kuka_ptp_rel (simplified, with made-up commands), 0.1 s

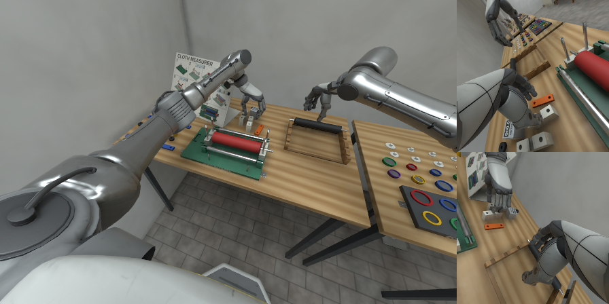R joints 76 46 -62 94 66 -65 35, 759 -97 182, 0 0 -100, 87 50 0, 64, tips 12 11 134, 25 91 136, 7 91 136, -11 92 131. L joints 71 30 -35 52 89 -86 -57, 791 156 99, 0 -1 -100, -9 100 -1, 40, tips 14 -23 134, 25 -79 135, 6 -79 135, -12 -79 131. Torso joints 691. Base. Camera 132 28 539, 63 24 -73, 35 -94 0

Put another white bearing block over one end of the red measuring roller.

R: GRIP(63.8)
L: PTP_REL {A1 -0.21, A2 -0.06, A3 -0.01, A4 -0.07, A5 -0.08, A6 0.16, A7 -0.20}
L: GRIP(40.1)
